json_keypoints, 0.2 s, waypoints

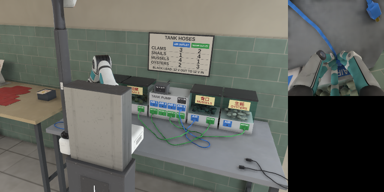R 652 446 47, 37 0 -93, 89 28 36, 12, tips 0 -12 145, 13 -2 145, 13 11 147, -11 7 145, -6 -3 142. Base. Camera -838 -469 751, 88 32 -34, 35 -94 2
{"arm": {"points": [607.2, 445.8, 158.9, 637.6, 441.7, 41.8, 666.0, 450.6, 53.1], "thumb": [0.0, -11.5, 144.6], "index": [13.4, -2.0, 145.5], "middle": [13.0, 10.9, 146.5], "ring": [-11.3, 7.0, 145.0], "little": [-6.2, -3.1, 142.3]}, "base": [0.0, 0.0, 0.000]}

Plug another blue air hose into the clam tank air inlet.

{"arm": {"points": [610.3, 446.0, 160.2, 646.9, 443.7, 45.5, 664.7, 449.3, 52.8], "thumb": [0.0, -0.9, 137.8], "index": [-8.0, 2.8, 131.6], "middle": [-4.8, -6.2, 131.5], "ring": [4.8, -6.1, 132.0], "little": [6.1, 2.2, 133.8]}, "base": [0.2, 0.0, 0.000]}
